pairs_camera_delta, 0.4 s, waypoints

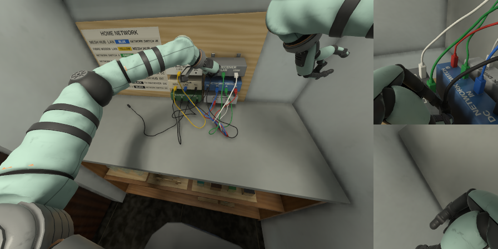R 372 -153 312, 100 -5 6, -1 68 74, 16, tips 13 20 105, 13 59 106, 6 37 62. L 111 -225 561, 17 -4 98, -98 -9 17, 2, tips 14 -28 104, 14 -48 106, 6 -38 55. Base. Head 18 37. Camera 501, -6 -67 -74

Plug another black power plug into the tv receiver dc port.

R: position x=+0 y=+0 z=+0 grip=-1 thumb thumb_x=+0 thumb_y=+0 thumb_z=+0 index index_x=+0 index_y=+0 index_z=+0 middle middle_x=+0 middle_y=+0 middle_z=+0 | L: position x=+0 y=-3 z=+4 rotation rx=+0.0 ry=+0.0 rz=-0.1 grip=-2 thumb thumb_x=+1 thumb_y=-21 thumb_z=-9 index index_x=+3 index_y=+21 index_z=-10 middle middle_x=+0 middle_y=+0 middle_z=-2 | base forward=+0 left=+0 turn_left=+0.0 | head pan=-0.1 tilt=+0.0
